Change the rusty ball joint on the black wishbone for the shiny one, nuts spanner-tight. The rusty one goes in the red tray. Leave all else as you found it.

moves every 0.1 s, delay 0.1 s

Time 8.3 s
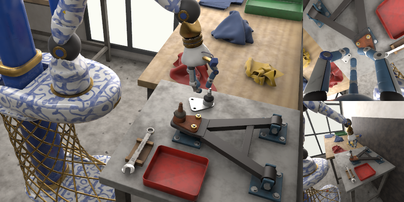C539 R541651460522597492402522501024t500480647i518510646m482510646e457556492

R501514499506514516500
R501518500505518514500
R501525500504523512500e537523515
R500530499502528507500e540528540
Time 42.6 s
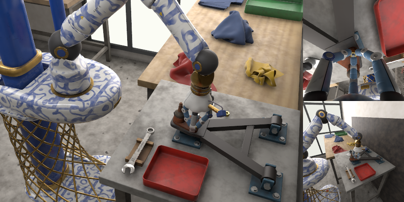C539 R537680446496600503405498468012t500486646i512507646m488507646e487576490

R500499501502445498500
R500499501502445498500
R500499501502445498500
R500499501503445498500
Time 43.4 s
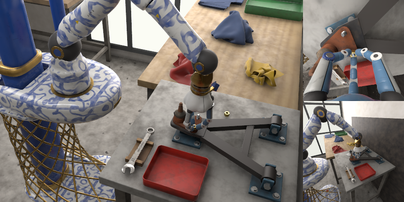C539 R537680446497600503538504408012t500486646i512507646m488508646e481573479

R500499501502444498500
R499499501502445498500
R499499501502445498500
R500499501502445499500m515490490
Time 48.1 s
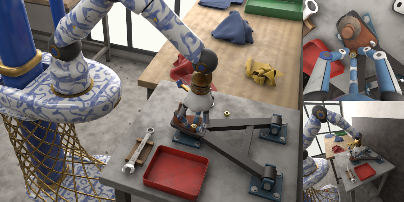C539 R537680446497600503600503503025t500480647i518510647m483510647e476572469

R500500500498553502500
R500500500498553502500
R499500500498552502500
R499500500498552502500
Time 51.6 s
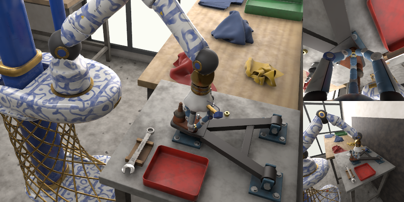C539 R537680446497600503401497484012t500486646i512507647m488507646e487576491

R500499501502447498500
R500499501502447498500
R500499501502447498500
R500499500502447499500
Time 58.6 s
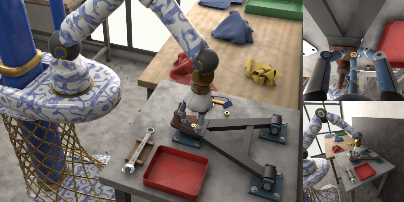C539 R537680446497600504419499442024t500480647i517510646m483510646e485575488

R500500500498553502500
R500500500498553502500
R500500500498549502500
R500500500499531501500
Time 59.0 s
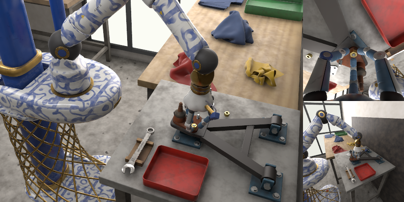C539 R537680446497600503401496517024t500480647i517510646m483510646e488577493

hold
hold
hold
Rt500503500i498499501m501499501
Rt500506500i496498501m503498501
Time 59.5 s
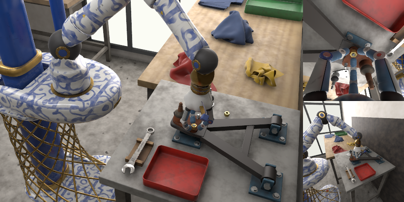C539 R537680446497600503410496543024t500480647i517510646m483510646e489578495

Ri496498500m504498500
Rt500506500i494497500m505497500
Rt500501500i494497500m505497500
Ri499499500m505497500
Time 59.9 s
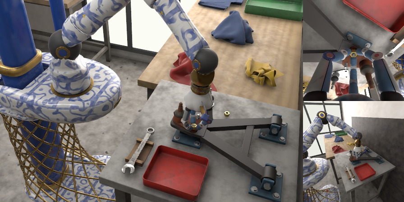C539 R537680446497600503410496543016t500485647i514508647m486508647e489578495

Rt500505498i495497497m504498498
Rt500510495i489494493m509495494
Rt500513495i486492492m511494493
Rt500511495m511494493
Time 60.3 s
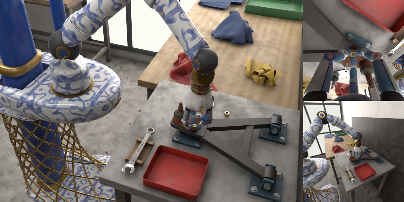C539 R537680446497600503410496543012t500486647i513507647m488507647e489578495

R499499500500497500500
R499499500501478500500
R499499500501457499500
R499499500502446498500t500512494i486491492m513493493
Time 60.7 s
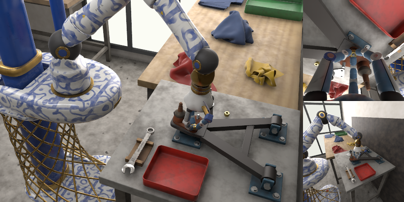C539 R537680446496600503403496522012t500486647i512508647m488507646e489578494

R499499500502444498500t500513493i485490490m515492491
R500499500502445498500t500514492i484489489m516492490
R500499500502445498500t500514493
R500499501502444498500i484489490
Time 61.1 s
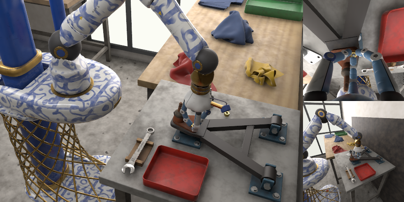C539 R537680446497600503417499444011t500487647i512508647m488506646e486575489

R500499501502444498500
R500499500502445498500
R500499500502445498500
R500499500502445498500
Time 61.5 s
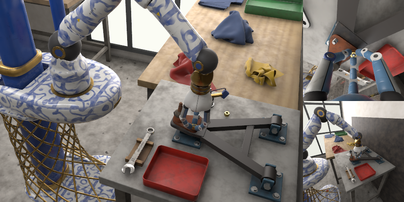C539 R537680446497600503485502401011t500487647i512508647m488506646e483573483

R500499500502445499500
R500499501502445499500
R500499501503444498500
R500499501503445498500
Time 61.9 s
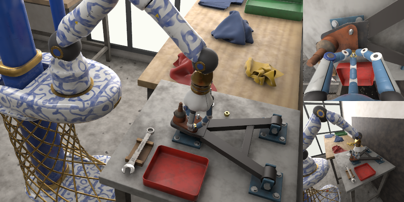C539 R537680446497600503562504422011t500487647i511508647m488506646e480572477

R500499500502445498500i485487490m517492490
R500499501502444498500
R500499501502444498500
R500499501502445498500
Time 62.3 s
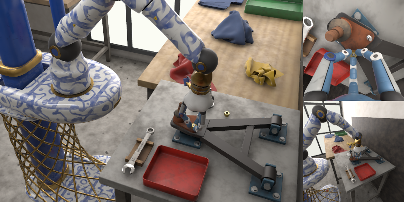C539 R537680446497600503600503493011t500487647i512507647m488506646e477572471

R500499501502445498500
R500499501502445498500
R500499501502445498500
R500499501502445498500
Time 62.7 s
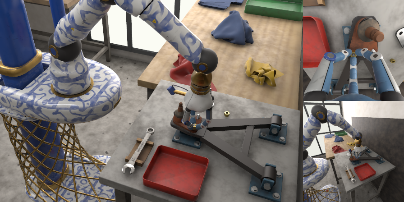C539 R537680446497600503574500567011t500486647i512507647m488506646e474572466

R500499502502445498500
R500498502502444498500
R500498501502444498500
R500499501502445498500
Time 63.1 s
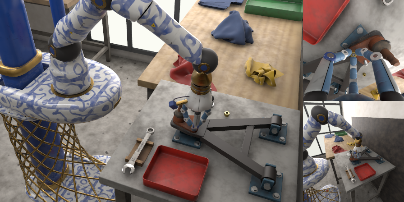C539 R537680446497600503500497600011t500486647i512507647m488506646e472574460

R500499501502445498500
R499498501502445498500m515492491
R499498501502445498500
R499499501502444498500
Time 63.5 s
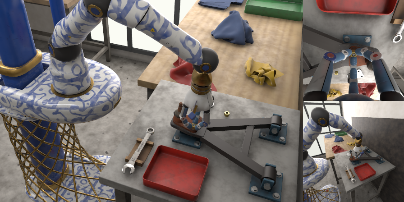C539 R537679446496600503428495569011t500486647i513506647m489507646e469576453

R500500501502448498500e493510482
R500500501502468498500
R500500501501488499500
Rt500513493i485491491m511492493
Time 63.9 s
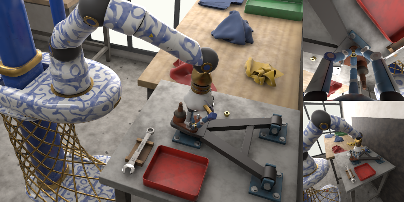C539 R537679446497600503401496516011t500486647i513506647m489507646e467580447

Rt500511494i486492492m509493494
R500497500500502500500t500513493i484491490m512492493
R502485498500511500500t500515493i482490489m514491492
R504474499499521501500t500513494i485491491m511492493
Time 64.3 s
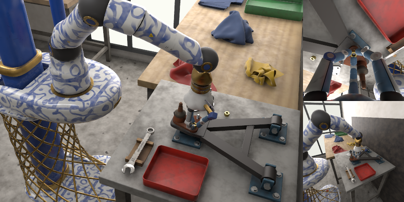C539 R537678446497600503402496518011t500486647i513507647m489507646e467579447

R501478511499534501500t500511494i487492492m510493494
R496489524498545501500t500512494i485490491m512492493
R493497535498549501500t500514493i484489490m514491492
R492501539498550501500i483489489m515490491
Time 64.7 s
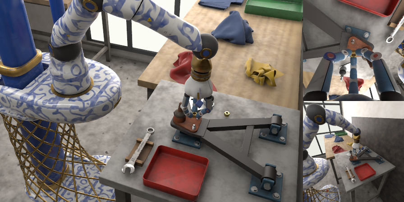C539 R537671453498600502425497566011t500487647i512507647m488507646e466573455

R491502541499550501500
R489503543499550501500i481495490m513491492
R488505548499550501500m512492493
R490504541499551500500i485505495
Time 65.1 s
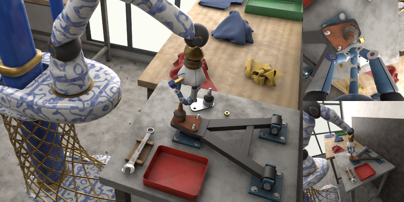C539 R533672470499600501489499599000t500494644i510493642m496504643e466566468

R492510531499551500500t500496503i499513505m494501504
R494518524499550500500t500499503i497511505m497499504
R497529514500550500500t500500502
R499536505500549500500t500504501i494504501m502498501
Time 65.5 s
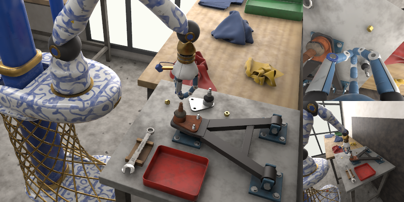C539 R530678483500600500559500581002t500492647i510502646m493505646e467563479

R500534501500540500500t500504500i494499500m503497500
R500519500500521500500t500504498i494498497m505496497
R499505500t500506497i493497496m506495497
Ri493496496
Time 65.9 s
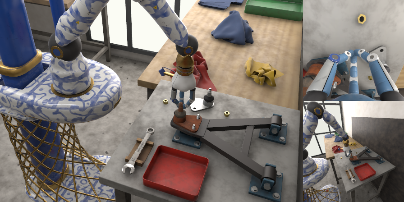C539 R530689483499600500589501546000t500493647i507504648m494504647e475567482

R500499500500500500500i493497497m506496497
hold
hold
R500483500500503500500t500505498i494497497m505496497
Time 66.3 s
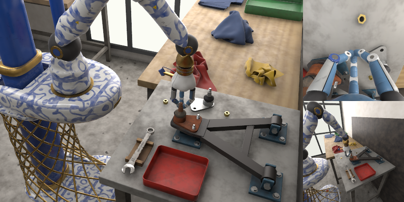C539 R530689483499600500589501546000t500493647i507504648m494504647e475567482

R500467498501506500500t500498499i500500498m499499498
R502458488501508501500t500490499i507505499m491504499
R505461476501510502500t500487499i510507499m488506499
R508474462501510502500i509506500
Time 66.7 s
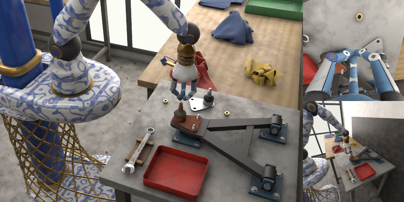C539 R530675480499600501593500538007t500488647i510506646m491506646e469563483

R509489452501510501500t500494500
R511498447501510501500
R511500447500509501500
R509500452500507501500
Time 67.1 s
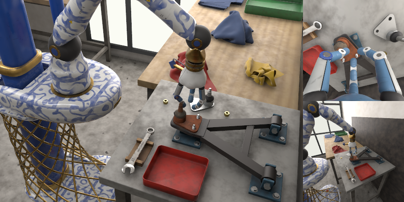C539 R534670460497600503597502523024t500481646i517510646m482510646e469564476

R506502458500506501500
R504500475500504500500
hold
hold
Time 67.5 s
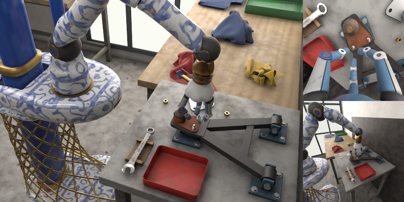C539 R537670446496600504599503516025t500480646i517510646m482510646e472569469

hold
R499495501499518498500t500497500i503502500m497501500
R498489503498535496500t500491500i508504500m493504500
R497485503497543496500t500486500i512507500m488507500
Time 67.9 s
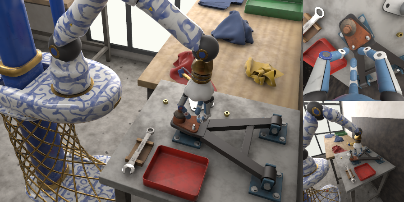C539 R537669446499600503600501499027t500478646i519511646m481511646e472568470

R496486503498543496500t500483500i515508500m485509500
R497487503500543495500t500487500i512507500
R497486503501543494500
R496486504501543494500
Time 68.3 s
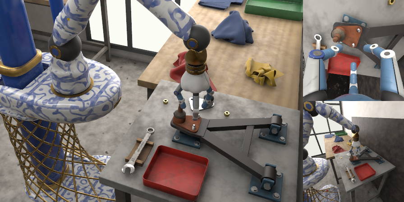C539 R535663448507600499579494439062t500460647i533519647m467519646e467563477

R496487504502543494500
R496489504503543494500
R495491505504543493500
R493493506505543493500
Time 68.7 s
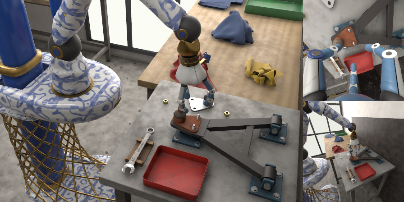C539 R534658449515599495527491404066t500459647i535521647m465520646e461559484

R492494508505543493500
R491496508506542492500
R491499509507542491500
R491501509508542491500
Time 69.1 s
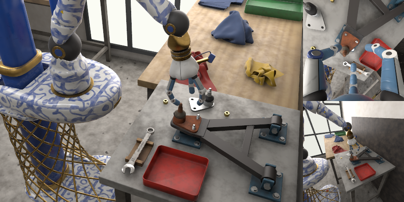C539 R531656453522597492464500407066t500459647i535521647m465520646e455555489

R491504510508539492500
R490512511506528494500
R489519511503515497500
R492515507501506499500
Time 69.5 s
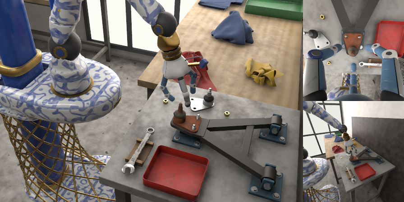C539 R527660457528595489425514435066t500459647i535521647m465520646e450553492

hold
hold
hold
R499514499
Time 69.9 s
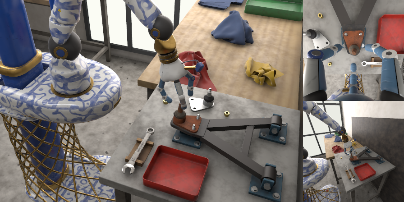C539 R525662458528595488424515437066t500459647i535521647m465520646e450553493

R498527498
R499532498
R499529500
R499523500
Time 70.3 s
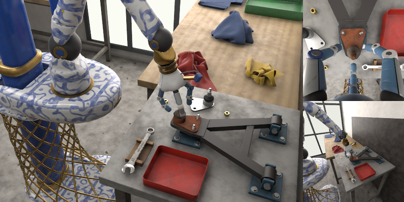C539 R525673458528595489424515437066t500459647i535521647m465520646e456555491

R500516500
R499508500
hold
R500500500
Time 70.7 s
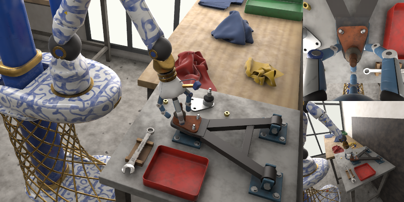C539 R525679458528595488424515437066t500459647i535521647m465520646e461558489

hold
Rt500503500i498499500m502499500
Rt500505500i496497500m504498500
Rt500505500
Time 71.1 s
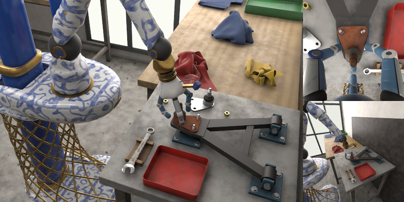C539 R525679458528595488424515437064t500460647i535520647m465520646e461558489

Rt500505500i496497500m504498500
Rt500505500i496498500m504498500
Rt500505500i495498500m504498500
Rt500505500i496498500m504498500
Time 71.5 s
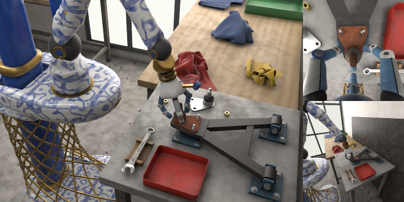C539 R525679458528595488424515437052t500467647i530517647m470518646e461558489

Rt500505500i496498500m504498500
Rt500505500i496497500m503498500
Rt500505500i496498500m503497500
Rt500505500i496498500m503498500
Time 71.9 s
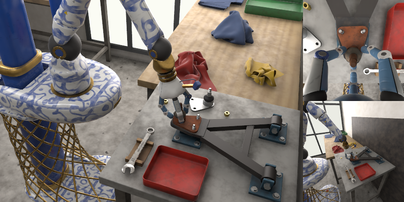C539 R525679458528595488424515437042t500472647i525514647m474515646e461558489

Rt500499500i496498500m504498500
Ri496497500m501500500
Rt500506498i494496498m505497498
Rt500517494i483490492m516490493
Rt500524490i475486485m525486486
R500498500t500518493i479488489m520488490
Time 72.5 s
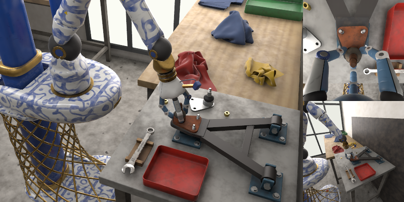C539 R525679458528595488424515437035t500475647i522512647m477513646e461558489

R499490500i480488489
R499481500t500519491i477486486m522487488
R499475500t500522489i475485484m525486486
R500477499t500524488i472484482m527485484
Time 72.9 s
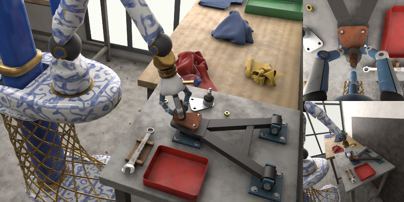C539 R525675458528595489424515437034t500475646i521512646m478513646e459557490

R500485500
R500494500i473483482
R500496500t500522489m528484484
hold
